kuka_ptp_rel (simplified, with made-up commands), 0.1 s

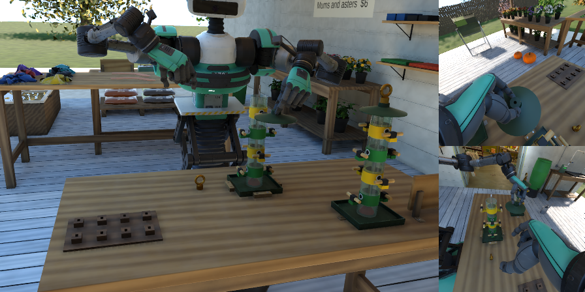R joints 113 61 -92 85 136 -82 -26, 480 -218 363, -37 21 -90, 50 87 0, 45, tips 15 6 125, 15 88 126, 7 43 74, -10 40 66, -21 39 59. L joints 84 40 -64 93 78 -63 42, 585 48 303, -11 -42 -90, -96 28 -1, 14, tips 15 -24 125, 16 -60 126, 7 -45 63, -10 -42 56, -22 -41 51. Torso joints 242. Base. Camera 1602 -411 546, -92 26 -31, 26 96 3

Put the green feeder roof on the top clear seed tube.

R: GRIP(45.1)
L: PTP_REL {A1 1.37, A2 -0.54, A3 1.53, A4 0.53, A5 2.87, A6 -2.41, A7 -1.60}
L: GRIP(0.3)
